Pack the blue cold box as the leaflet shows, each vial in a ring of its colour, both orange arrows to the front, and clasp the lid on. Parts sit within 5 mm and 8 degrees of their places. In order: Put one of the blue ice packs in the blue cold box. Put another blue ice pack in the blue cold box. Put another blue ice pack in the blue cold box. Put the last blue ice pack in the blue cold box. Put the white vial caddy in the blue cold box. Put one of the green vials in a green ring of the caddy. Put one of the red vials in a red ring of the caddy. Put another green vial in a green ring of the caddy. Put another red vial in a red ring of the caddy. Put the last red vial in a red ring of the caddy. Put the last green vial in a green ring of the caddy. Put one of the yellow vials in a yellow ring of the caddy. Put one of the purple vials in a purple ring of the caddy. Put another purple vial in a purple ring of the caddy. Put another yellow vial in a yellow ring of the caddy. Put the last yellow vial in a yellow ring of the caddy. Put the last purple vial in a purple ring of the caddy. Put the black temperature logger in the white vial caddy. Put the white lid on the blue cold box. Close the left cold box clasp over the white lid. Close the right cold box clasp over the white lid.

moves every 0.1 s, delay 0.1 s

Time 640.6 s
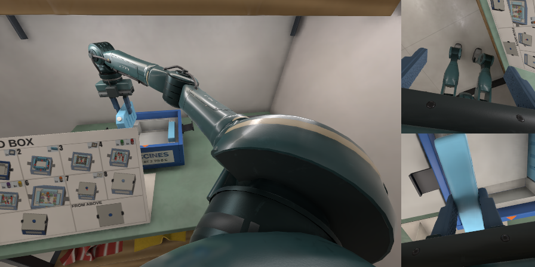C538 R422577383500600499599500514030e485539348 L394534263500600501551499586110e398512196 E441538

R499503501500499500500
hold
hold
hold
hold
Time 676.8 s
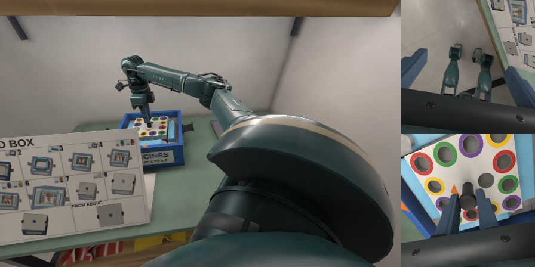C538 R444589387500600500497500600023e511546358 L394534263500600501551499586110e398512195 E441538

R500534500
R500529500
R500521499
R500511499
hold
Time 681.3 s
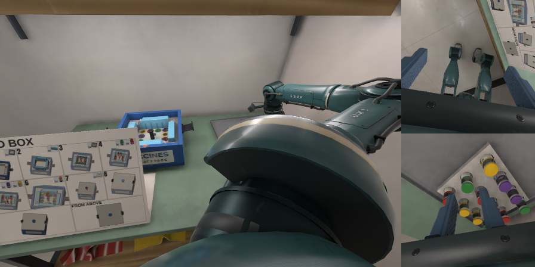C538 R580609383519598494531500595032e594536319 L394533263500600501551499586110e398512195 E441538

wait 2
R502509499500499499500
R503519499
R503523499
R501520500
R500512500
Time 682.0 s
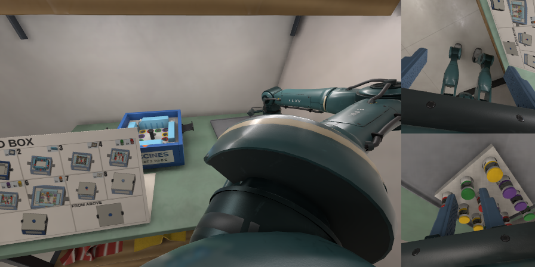C538 R581615383520598494530500595032e593537320 L394533263500600501551499586110e398512195 E441538

hold
hold
R500500500
R500500500500500500480
hold
hold
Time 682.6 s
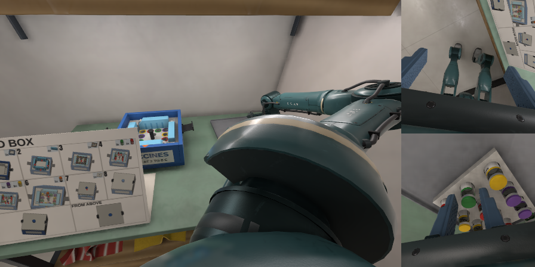C538 R581619383520598494530500595031e593537321 L394534263500600501551499586110e398512195 E441538

hold
hold
hold
R500498500500500500492
R500486500e503499494
R499473500e504496492
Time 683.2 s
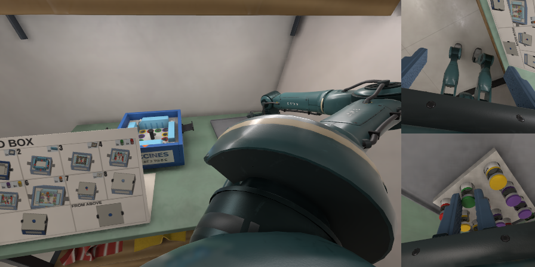C538 R581618383520598494530500595019e593537321 L394533263500600501551499586110e398512195 E441538

R492465499500501500500e503496494
R481464499
R466472499500503500500
R453481498500504500500
R446486498499505500500
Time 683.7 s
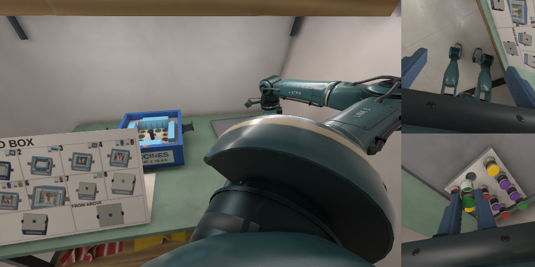C538 R573603382520598494532499595019e593535320 L394534263500600501551499586110e398512195 E441538

R444487498499504501500e485505524
R444488497500504501500e483507525
R443488497500505501500e481508526
R443488497500505500500
R443487498500504500500
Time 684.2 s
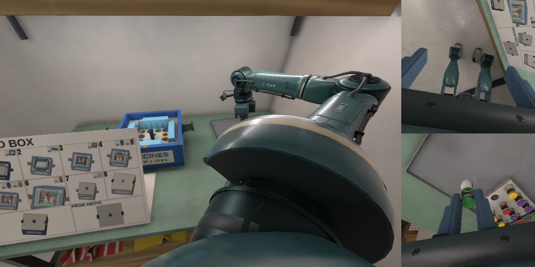C538 R545595381520598491539500592019e585537332 L394534263500600501551499586110e398512195 E441538

R443488498500504501500
R443488498500505501500
R444488497500505501500
R444488497500504500500
R443489497500504500500
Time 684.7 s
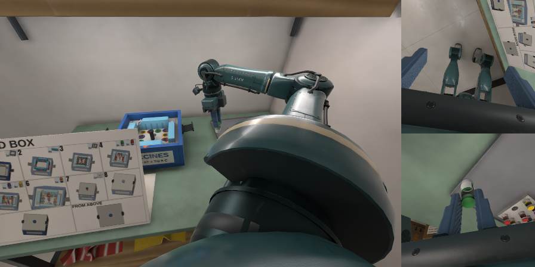C538 R513588379519598490547500588019e564542349 L394534263500600501551499586110e398512195 E441538

R443490497500504500500
R443493497500505501500
R443496497500505501500
R443499497500504501500
R443501497501504500500
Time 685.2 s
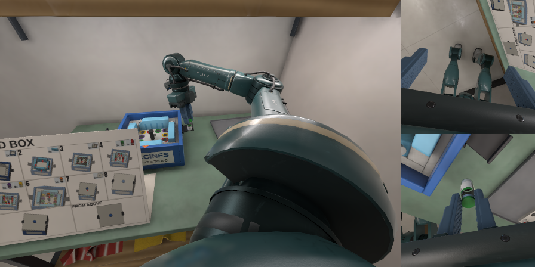C538 R486584378518598488554501584019e544545357 L394534263500600501551500586110e398512195 E441538

R447503497501504500500e452499505
R454507498501504500500e460496501
R468518499e472499500
R482530499500501501500e487507499
R493534500
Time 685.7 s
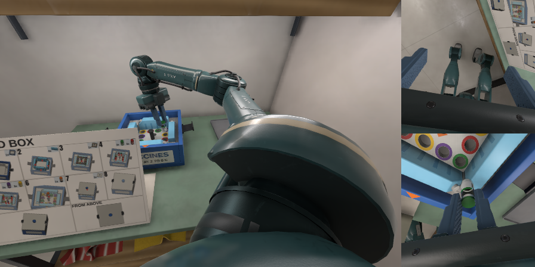C538 R461587377518598488559499581019e520544359 L394534263500600501551499586110e398512195 E441538

R499529500
R501517500
R501506500
hold
hold
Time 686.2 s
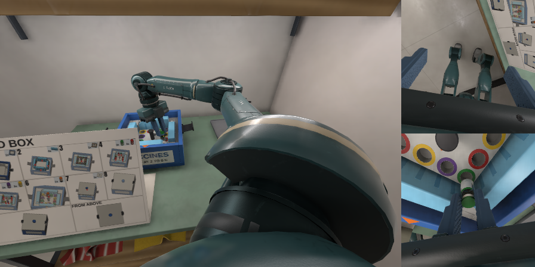C538 R459598377517598488559500581019e520548359 L394534263500600501551499586110e398512195 E441538

R500507500
R500513499
R500516499
R500515500
R500515500
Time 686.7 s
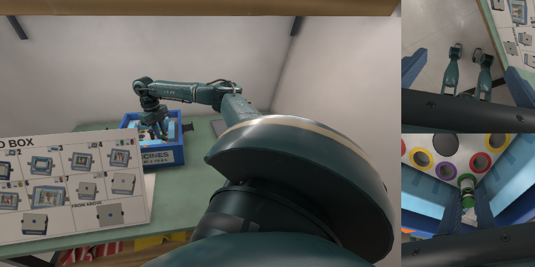C538 R459604376517598488559500580019e520550359 L394534263500600501551499586110e398512195 E441538

R500515500
R500510500
hold
hold
hold
R500499500500500500514
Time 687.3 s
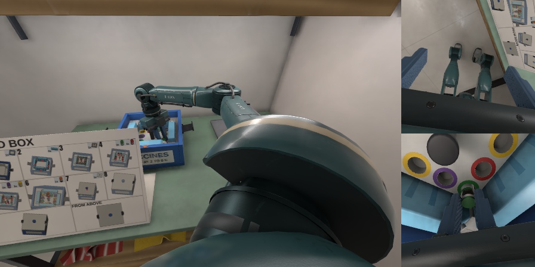C538 R459608376517598488559500580019e520552359 L394534263500600501551499586110e398512195 E441538

R500499500500500500504
hold
hold
R500494500
R500482500
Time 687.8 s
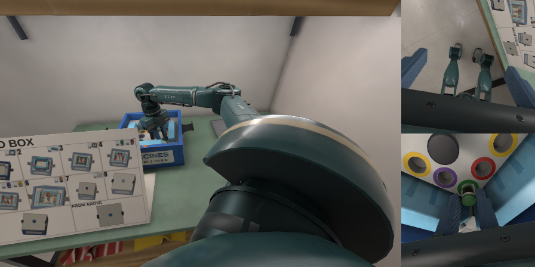C538 R459608376517598488559500580023e520551359 L394534263500600501551499586110e398512195 E441538

R502470500
R507465500500499500500
R517470500501496501508
R530482500502490502500
R542492500502486503500
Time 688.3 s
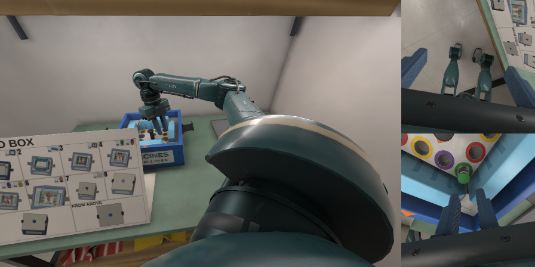C538 R462595376516598489557500582024e524547359 L394534263500600501551499586110e398512195 E441538

R550497500502484504500
R552499500502483505500
R553501500501483504500
R553504499501483504500
R553506499501483504500
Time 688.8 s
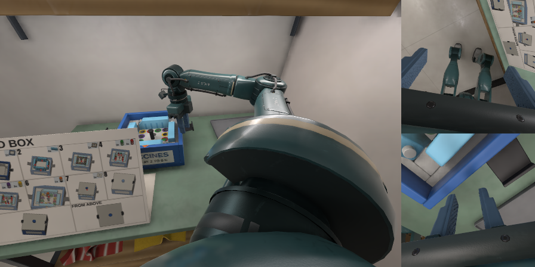C538 R487593376511599497532500595031e552544355 L394534263500600501551499586110e398512195 E441538

R553507498500484504500
R553508498500484504500e548491467
R552509498500483505500e545493463
R552509498500483505500e539493462
R553510498499483504500e534493462
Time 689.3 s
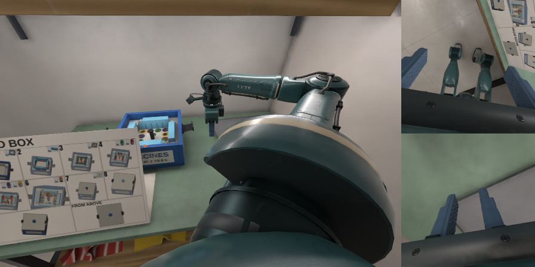C538 R517598375501600500499500600031e582538335 L394534263500600501551499586110e398512195 E441538

R553510498499483504500e529494462
R553509498499483504500e526497462
R553509497498483504500e522499464
R552509497498483504500e517501469
R553509497498483504500e513502473
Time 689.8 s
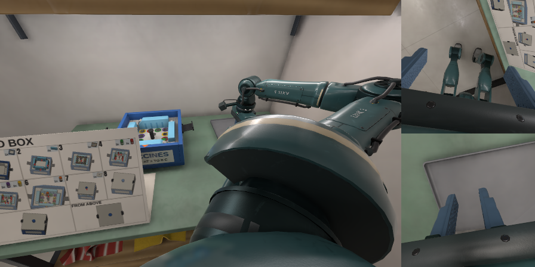C538 R542602374493600498472500596031e593536320 L394533263500600501551499586110e398511196 E441538

R553509496497483504500e511503475
R553509496497483504500e508506481
R552509496497483503500e506507485
R551509496497484503500
R545508497497486503500
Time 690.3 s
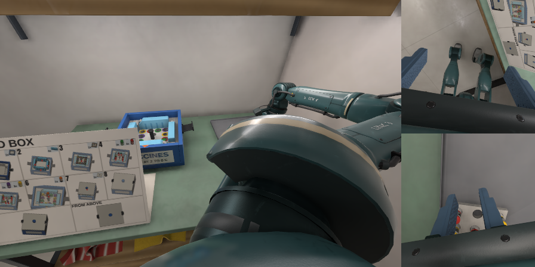C538 R572608372486599490442500582031e599540307 L394534263500600501551499586110e398512195 E441538

R535506497497489502500
R522503498498492501500
R510501499
hold
hold
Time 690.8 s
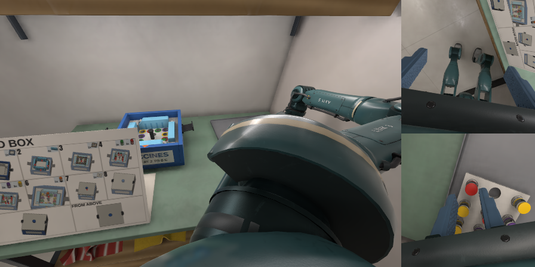C538 R585610371484598485431500573031e599540307 L394534263500600501551499586110e398512195 E441538

hold
hold
R498509502
R496518503501500500500
R497521503e499510504
R499518501e500509503
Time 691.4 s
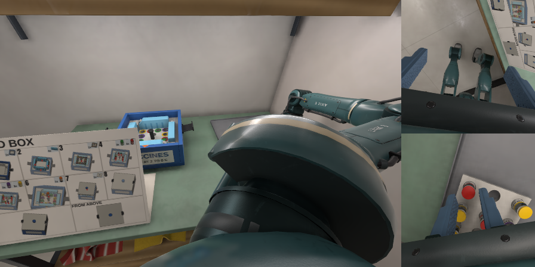C538 R584615372485598486431500573031e599541308 L394534263500600501551499586110e398512195 E441538

R500511500e499507501
hold
hold
hold
R500500500500500500481
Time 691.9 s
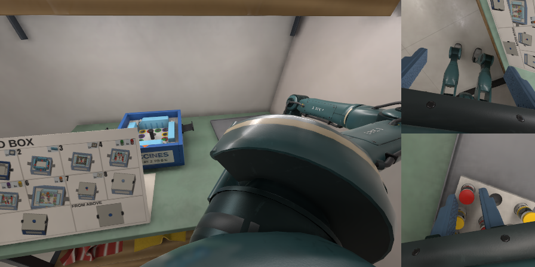C538 R584619372485598486431500573031e599544309 L394534263500600501551499586110e398512195 E441538

hold
hold
hold
hold
hold
R500498500500500500492
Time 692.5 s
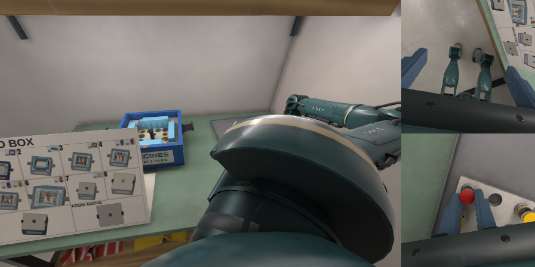C538 R584619372485598486431500573019e599544309 L394534263500600501551499586110e398512195 E441538

R500487500
R498474500
R492465500
R484464500
R470472502500499500500
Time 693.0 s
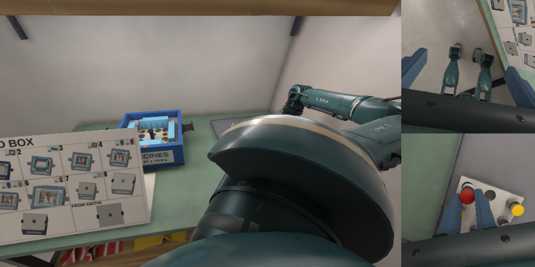C538 R582608372485598486431500573019e599540308 L394534263500600501551499586110e398512195 E441538

R457482503e496497511
R448488503500498500500e494500516
R446489503500498501500e493501518
R445489502500498501500
R445489503500498501500
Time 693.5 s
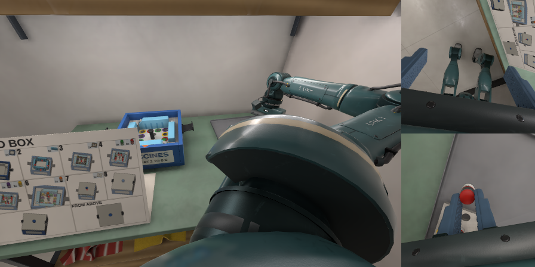C538 R558599373486598486429500571019e597538313 L394534263500600501551499586110e398512195 E441538

R445490503
R445490502500498501500
R444490502500498501500e481505530
R444490502500498501500e478508532
R445489503500498500500 Le499503502
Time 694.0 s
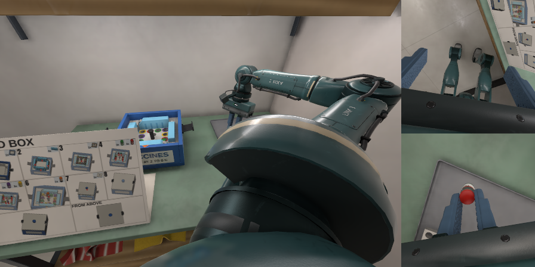C538 R529593374486598485427500568019e589537327 L394534263500600501551499586110e398512195 E441538

R445489503500498500500
R445491502
R445491501500499501500
R445492501500498501500
R444492501500498501500
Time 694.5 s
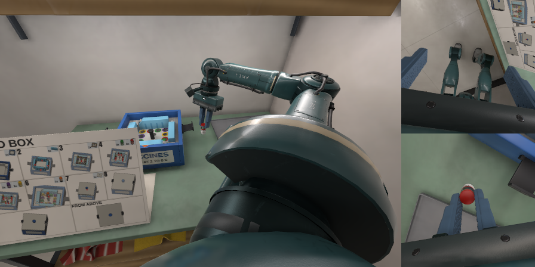C538 R501587375487598484425500566019e573540344 L394534263500600501551499586110e398513196 E441538

R444494500500498500500
R444495499500498500500
R444496498500498501500
R444497498
R444498497500498501500
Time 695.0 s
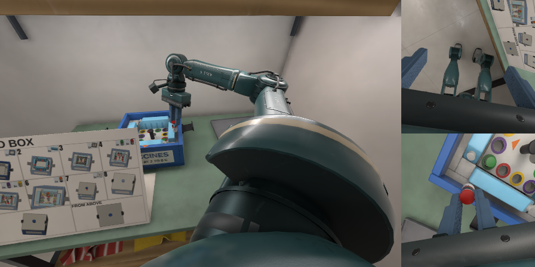C538 R472584375487598483422501563019e549543356 L394534263500600501551500586110e398512196 E441538

R445499497
R445500496501498500500
R446501496501498500500
R450503496
R457508497500499501500
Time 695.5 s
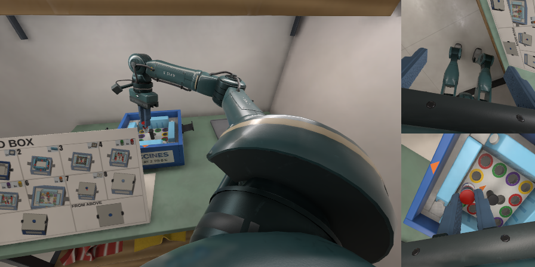C538 R440584373488598483420501560019e516545359 L394534263500600501551499586110e398512196 E441538

R471520499500499501500e473503496
R484531499
R494533500
R499528500
R501516500
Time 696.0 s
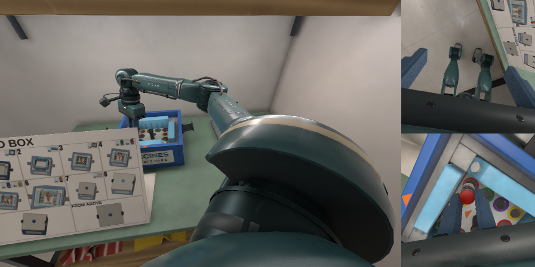C538 R432596372488598483420500559019e508548357 L394534263500600501551499586110e398512196 E441538

hold
hold
R500500500
R500501500
R500507502501500499500
R499513503
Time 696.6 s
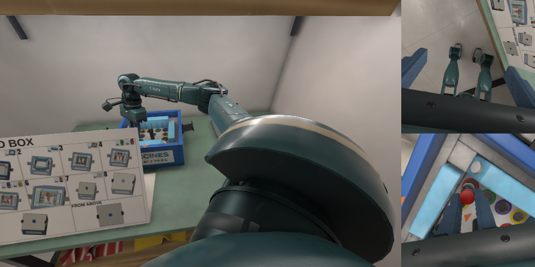C538 R432599372487598483420500559019e509550357 L394534263500600501551499586110e398512196 E441538

R499516502
R500515501
R501515500
R501515500
R500509500
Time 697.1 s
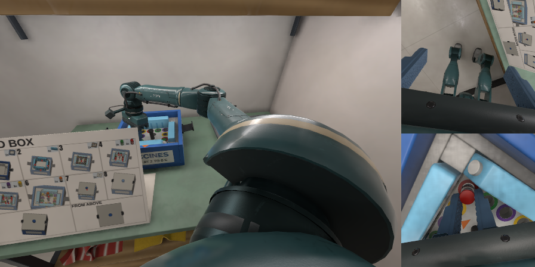C538 R432607373488598484420500559019e508553357 L394534263500600501551499586110e398512196 E441538

R500503500
hold
hold
R500500500500500500514
R500500500500500500504
hold
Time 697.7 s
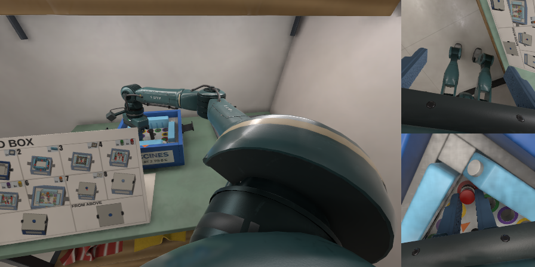C538 R432608373488598484420500559024e508553357 L394534263500600501551499586110e398512196 E441538

hold
R500493500
R500480500
R503468501
R508464502
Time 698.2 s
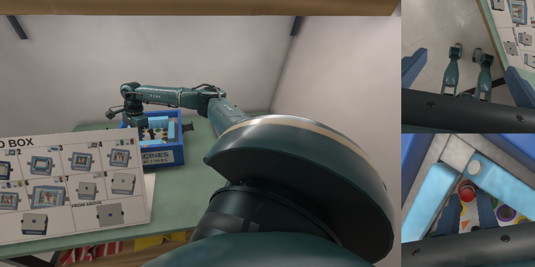C538 R432605373488598484420500559023e508552357 L394534263500600501551499586110e398512196 E441538

R520471504501502499508
R535483506501504499500
R547493508501505499500
R554498509501506499500
R556499509501506499500
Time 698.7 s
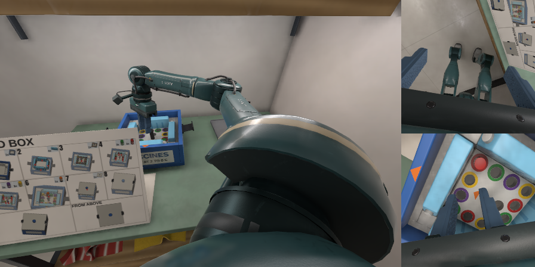C538 R445593375488598486423500563031e522548359 L394534263500600501551499586110e398513196 E441538

R557499509501506498500
R557499509501505498500
R556499509501505498500
R557500508501506498500
R557500508501506498500
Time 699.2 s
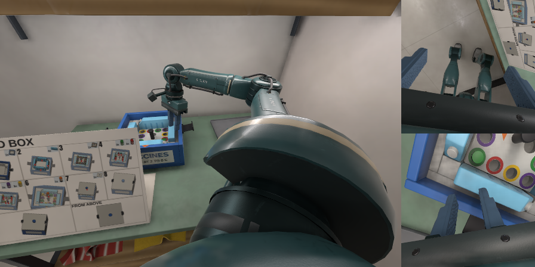C538 R475593380489599490429500571031e548545356 L394534263500600501551499586110e398513196 E441538

R557499509501506498500
R557499509501506498500
R557499509501505498500
R557500508501505498500e534495476
R557500508501506498500
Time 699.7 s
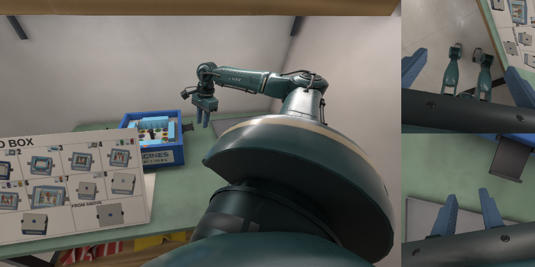C538 R505593385491599493438500578031e570540346 L394534263500600501551499586110e398513196 E441538

R557499509501506498500
R557499509501506498500
R557499508501506498500
R557500508501506498500
R557499508501506498500e515498481
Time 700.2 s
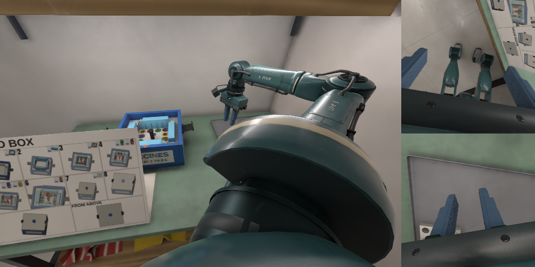C538 R534593389493600496446500584031e584537333 L394534263500600501551499586110e398512196 E441538

R557499508501505498500e512499484
R557499508500505498500e510498485
R557500508500506498500e507497489
R557499508501506498500e506499491
R557499508501506497500e504500493
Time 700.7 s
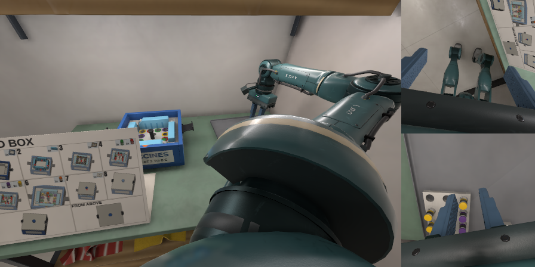C538 R567592394495600497456500590031e591535324 L394533263500600501551499586110e398512196 E441538

R557499508501506497500e501500499
R557502508501506498500e499500502
R556507508501506498500e497503505
R552516507501506498500e495507510
R545528506501505498500e493512514
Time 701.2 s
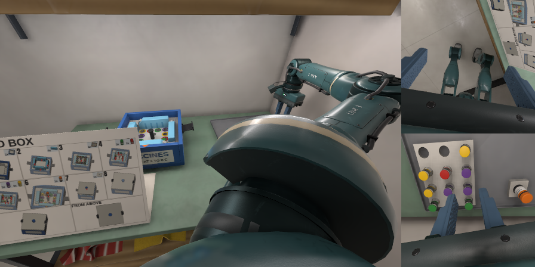C538 R594593398498600499465500594031e591536324 L394533263500600501551499586110e398512196 E441538

R534539505501503498500e492517514
R521545504e491522513 Le500498499
R511542503
R504534502
R501522501
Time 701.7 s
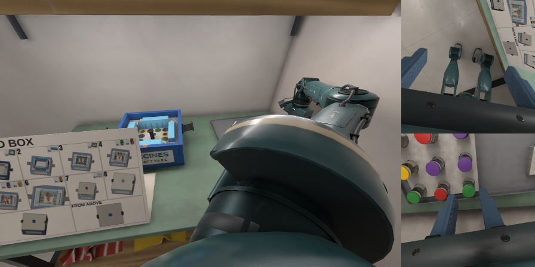C538 R609613400500600500470500595031e586545330 L394533263500600501551499586110e398512196 E441538

hold
R499501500
hold
R500500500
R501501500
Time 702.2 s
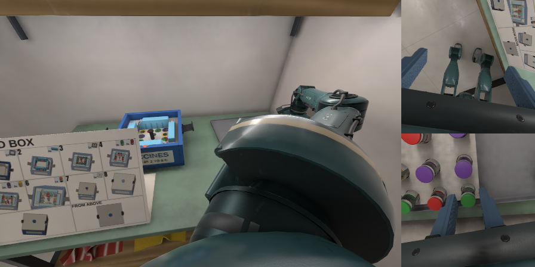C538 R610619400500600500470500595031e585547332 L394534263500600501551499586110e398512196 E441538

R501502500
R501501500
hold
R501500500
R501500500500501500481
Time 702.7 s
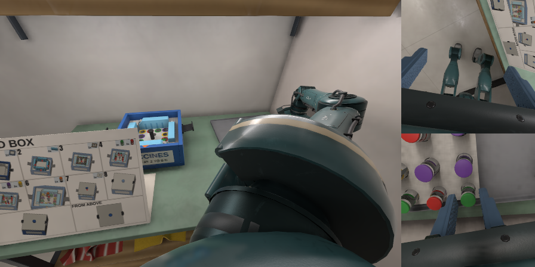C538 R610619400500600500470500595031e585548332 L394534263500600501551499586110e398512196 E441538

R500500500
hold
hold
R500498500
R500487500500499500492
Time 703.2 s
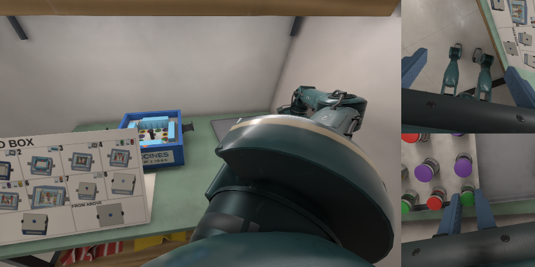C538 R610619400500600500471500596019e585548332 L394534263500600501551499586110e398512196 E441538

R498474500
R492466499
R483465498
R469473497
R455483496500501500500e509491487
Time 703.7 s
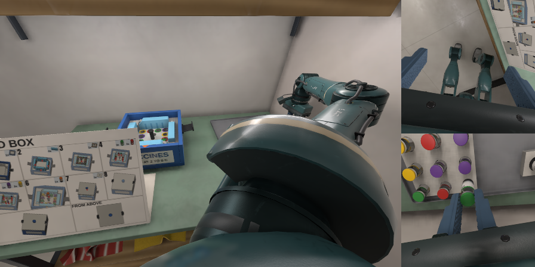C538 R606605400500600501470500595019e588541328 L394534263500600501551499586110e398512196 E441538

R446489496
R444490495
R444490495
R443491495
R443492495500500501500e496500506
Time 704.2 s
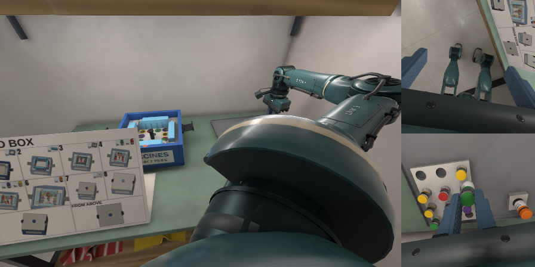C538 R575597397501600500471500596019e590535325 L394534263500600501551499586110e398512196 E441538

R443491495500501501500e494502509
R443490495e492500511
R444491494e489500515
R444492494e487502517
R444491495500500501500e484505520
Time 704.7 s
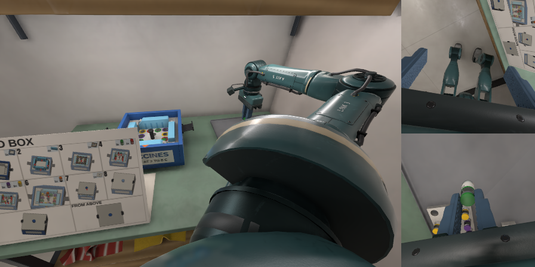C538 R548593394501600500472500596019e587535329 L394533263500600501551499586110e398512196 E441538

R443491495
R443491494500501501500
R443491494
R443490495
R444491495
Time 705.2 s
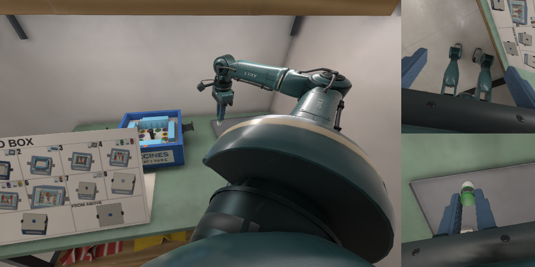C538 R519588391500600500473500596019e576538341 L394533263500600501551499586110e398512196 E441538

R444492494
R444493494
R443495494500501501500
R442498494
R443499494e453506517
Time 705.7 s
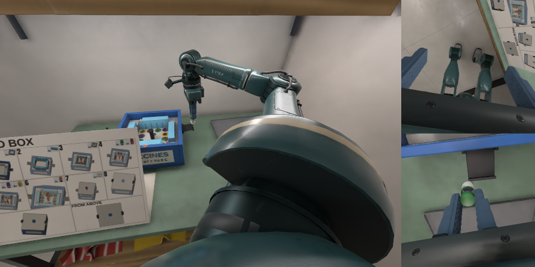C538 R489584388500600500473500596019e556543353 L394533263500600501551500586110e398512196 E441538

R443500494e452504513
R443500494
R443501494500501500500
R443501494
R444501494
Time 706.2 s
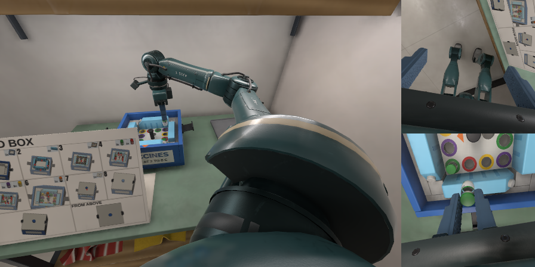C538 R459583385501600500474501597019e530546359 L394533263500600501551500586110e398512196 E441538

R444501494
R448503494
R454507495
R469519497
R482530498
